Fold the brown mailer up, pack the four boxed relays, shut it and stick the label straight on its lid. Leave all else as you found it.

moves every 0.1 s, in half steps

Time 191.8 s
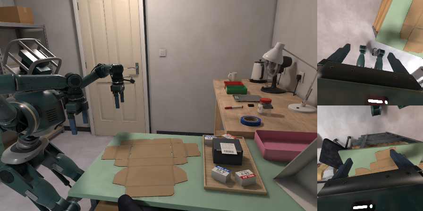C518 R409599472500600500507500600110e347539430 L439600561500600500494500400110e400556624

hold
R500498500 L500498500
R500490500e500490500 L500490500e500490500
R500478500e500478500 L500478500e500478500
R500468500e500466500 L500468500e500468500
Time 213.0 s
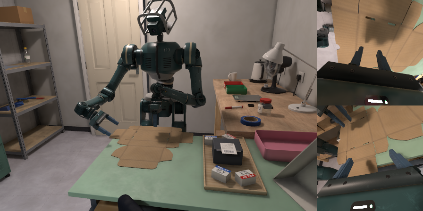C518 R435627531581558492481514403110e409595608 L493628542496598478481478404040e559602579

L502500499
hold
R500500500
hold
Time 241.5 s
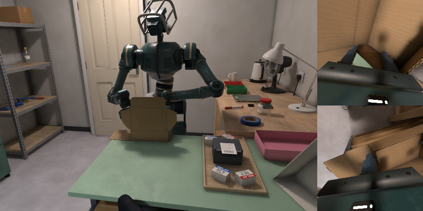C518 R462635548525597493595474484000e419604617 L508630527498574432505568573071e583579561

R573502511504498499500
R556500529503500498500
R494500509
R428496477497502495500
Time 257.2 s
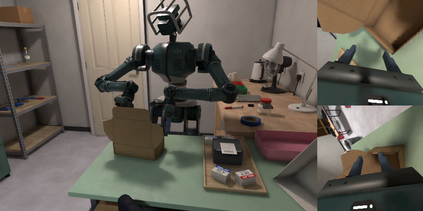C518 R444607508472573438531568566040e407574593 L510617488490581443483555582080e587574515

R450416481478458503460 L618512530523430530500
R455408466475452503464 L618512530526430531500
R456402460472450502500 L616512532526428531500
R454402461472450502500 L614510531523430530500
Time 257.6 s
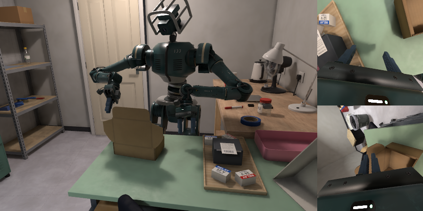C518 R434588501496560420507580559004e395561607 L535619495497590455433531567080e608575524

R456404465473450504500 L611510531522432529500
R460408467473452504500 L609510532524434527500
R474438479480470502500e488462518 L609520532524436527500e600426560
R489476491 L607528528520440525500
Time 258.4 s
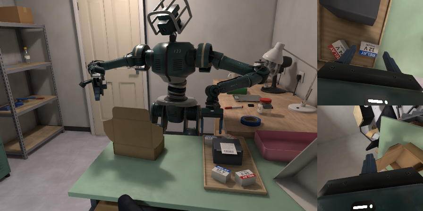C518 R427572496518547413491588546000e391550614 L564624503495596473402500519080e637556542

hold
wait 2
L501500502
hold
hold
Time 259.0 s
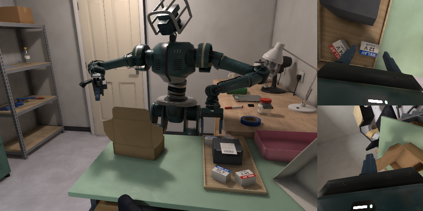C518 R427572496518547413491588546000e391550614 L565624503495596473402500519080e637556542

hold
L501528497500502500500
L501554494500506500500
L499558496
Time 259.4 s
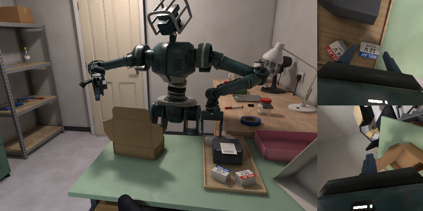C518 R427572496518547413491588546000e391550614 L565629502494596473402500521080e636559542

L499542498500502500497
L500524500
L500510500500500500497
hold
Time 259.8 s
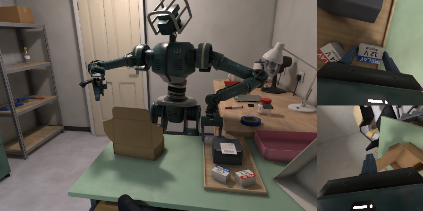C518 R427572496518547413491588546000e391550614 L565636502494596473402500522073e635562542

L500500500500500500497
hold
L500500500500500500497
hold
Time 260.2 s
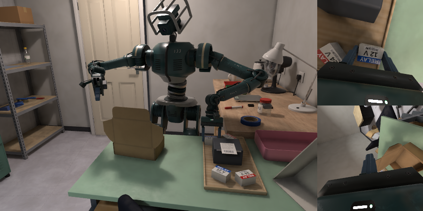C518 R427572496518547413491588546000e391550614 L565636502494596473402500522067e635562542

L500500500500500500497
hold
L500498500500500500497
L498474501
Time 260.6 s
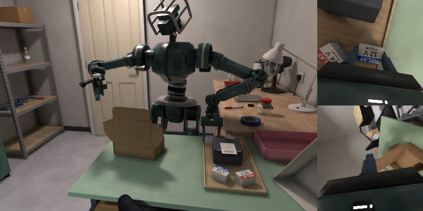C518 R427572496518547413491588546000e391550614 L565636502494596473402500522062e635562542

L492424498500500500497
L467408494
L420444490500502500500
L385482485503504501500
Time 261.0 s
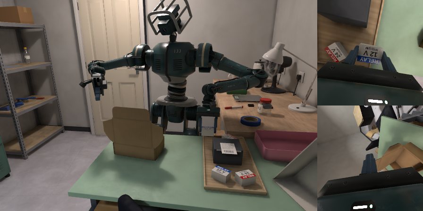C518 R427572496517547413491588546000e391550614 L556621501494596473402500522061e631563538

L371494482502504499500
L371494482500504500500
L371494482498504501500e376546447
L371494482498504501500e375530452
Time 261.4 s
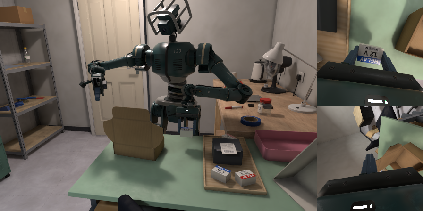C518 R427572496517547413491588546000e391550614 L529620497493596474403500525061e605579525

L372494484500504500500e375520462
L372494484500504500500e375510470
L372494484498504501500
L372494484498504501500
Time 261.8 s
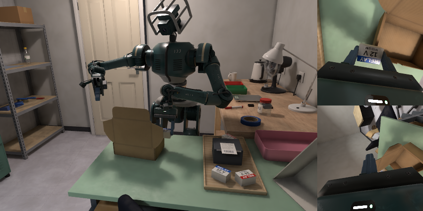C518 R427572496517547413491588546000e391550614 L501619494493596474404501528061e578582519

L372494484501504502500
L371494482501504502500
L371496482498504501500
L384512487498504501500
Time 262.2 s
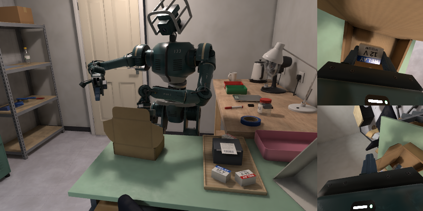C518 R427572496517547413491588546000e391550614 L474618490493596474405501530061e550577519

L408548497499504503500
L441576502
L472588502
L494572499498500501512
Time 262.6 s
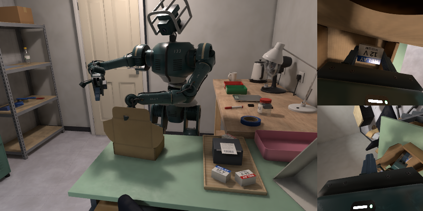C518 R427572496517547413491588546000e391550614 L460632490492596474405501532061e535576526

L502540499
L502514499
hold
hold
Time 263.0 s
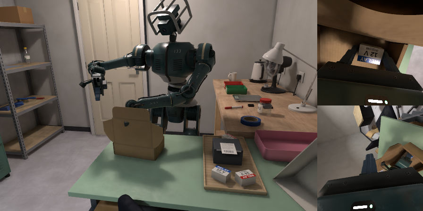C518 R427572496518547413491588546000e391550614 L460637490492596474405500532073e535577528

hold
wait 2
L500442500e510478479
L509392499
L553406485500494500500
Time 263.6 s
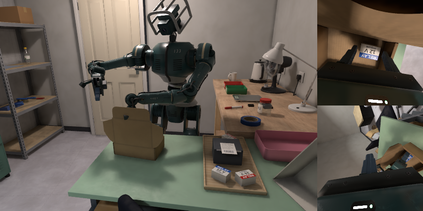C518 R427572496518547413491588546000e391550614 L460625490491596474405500532073e537574524

L603452473502486499500
L630476464502482499500
L636482465500480500503
L639484465500480500500e618508482
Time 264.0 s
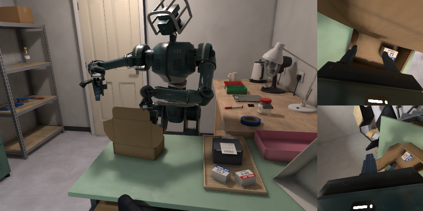C518 R427572496518547413491588546000e391550614 L484617483494596473402500520073e559577517

L639484465502482499500
L638484464502482499500
L636486462502480499500
L632488453500480500500
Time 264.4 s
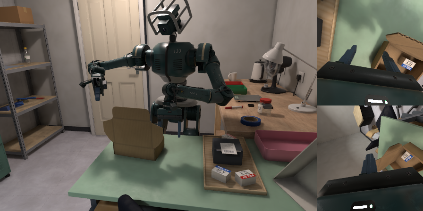C518 R427572496518547413491588546000e391550614 L514614475498596473400499507076e583577516

L625492441499482498500e585478507
L615496428501484497503
L609498415500484500500
L607500412500484500500
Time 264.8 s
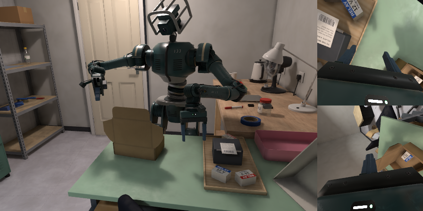C518 R427572496518547413491588546000e391550614 L539613460501596473400500494079e598572518

L609500411500484500500
L607500409500484500500
L606502410499484498500
L606500410499484498500
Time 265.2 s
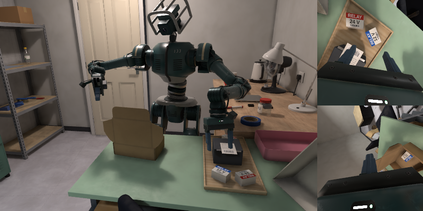C518 R427572496517547413491588546000e391550614 L562613440505596474402500482079e602568516

L602506415499484498500
L578544437498486501500
L550576460497490499500
L524562481499496498500
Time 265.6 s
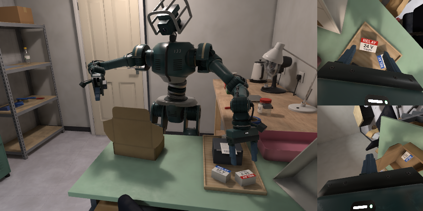C518 R427572496517547413491588546000e391550614 L580621427507596474404499472079e596565513

hold
L497502499499500498500
R500500500
L498506501
